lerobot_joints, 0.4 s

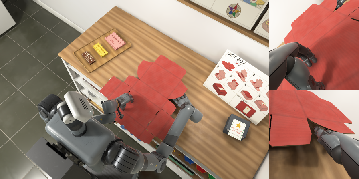R joints 17 21 -2 84 55 -66 -47, 617 -245 804, 12 13 -98, 66 73 17, 28, tips 58 103 74, 33 143 97, 6 153 102, -22 142 101. L joints -13 17 -49 123 -30 -68 46, 412 47 839, 15 -1 -99, -99 7 -15, 53, tips 16 -11 123, 27 -80 125, 6 -81 124, -16 -81 121. Torso joints 681. Base. Camera -61 -406 2245, 37 30 -88, 59 -81 -3
{"right_j1.pos": 17.3, "right_j2.pos": 21.4, "right_j3.pos": -1.6, "right_j4.pos": 83.8, "right_j5.pos": 55.2, "right_j6.pos": -66.2, "right_j7.pos": -47.5, "right_grip.pos": 29, "right_thumb_x.pos": 58.0, "right_thumb_y.pos": 103.1, "right_thumb_z.pos": 74.1, "right_index_x.pos": 33.3, "right_index_y.pos": 142.8, "right_index_z.pos": 96.6, "right_middle_x.pos": 5.6, "right_middle_y.pos": 152.6, "right_middle_z.pos": 101.9, "right_ring_x.pos": -21.6, "right_ring_y.pos": 141.6, "right_ring_z.pos": 100.5, "left_j1.pos": -12.9, "left_j2.pos": 16.7, "left_j3.pos": -48.8, "left_j4.pos": 122.5, "left_j5.pos": -29.9, "left_j6.pos": -68.5, "left_j7.pos": 46.2, "left_grip.pos": 55, "left_thumb_x.pos": 16.5, "left_thumb_y.pos": -11.5, "left_thumb_z.pos": 123.3, "left_index_x.pos": 26.6, "left_index_y.pos": -80.5, "left_index_z.pos": 124.7, "left_middle_x.pos": 5.6, "left_middle_y.pos": -80.6, "left_middle_z.pos": 124.4, "left_ring_x.pos": -15.7, "left_ring_y.pos": -81.2, "left_ring_z.pos": 121.1, "t1.pos": 680.7, "forward.pos": 0.0, "left.pos": 0.0, "turn_left.pos": 0.0}

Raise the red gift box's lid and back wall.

{"right_j1.pos": 17.7, "right_j2.pos": 21.5, "right_j3.pos": -1.6, "right_j4.pos": 83.2, "right_j5.pos": 55.4, "right_j6.pos": -66.2, "right_j7.pos": -47.5, "right_grip.pos": 30, "right_thumb_x.pos": 58.4, "right_thumb_y.pos": 103.0, "right_thumb_z.pos": 73.9, "right_index_x.pos": 33.6, "right_index_y.pos": 143.0, "right_index_z.pos": 96.2, "right_middle_x.pos": 5.6, "right_middle_y.pos": 152.2, "right_middle_z.pos": 102.3, "right_ring_x.pos": -22.3, "right_ring_y.pos": 144.4, "right_ring_z.pos": 96.5, "left_j1.pos": -9.2, "left_j2.pos": 13.7, "left_j3.pos": -46.5, "left_j4.pos": 119.6, "left_j5.pos": -21.3, "left_j6.pos": -75.8, "left_j7.pos": 41.9, "left_grip.pos": 52, "left_thumb_x.pos": 19.5, "left_thumb_y.pos": -15.1, "left_thumb_z.pos": 123.8, "left_index_x.pos": 26.7, "left_index_y.pos": -81.7, "left_index_z.pos": 125.0, "left_middle_x.pos": 5.6, "left_middle_y.pos": -81.5, "left_middle_z.pos": 124.6, "left_ring_x.pos": -15.7, "left_ring_y.pos": -81.1, "left_ring_z.pos": 121.1, "t1.pos": 679.5, "forward.pos": 0.1, "left.pos": 0.0, "turn_left.pos": 0.0}
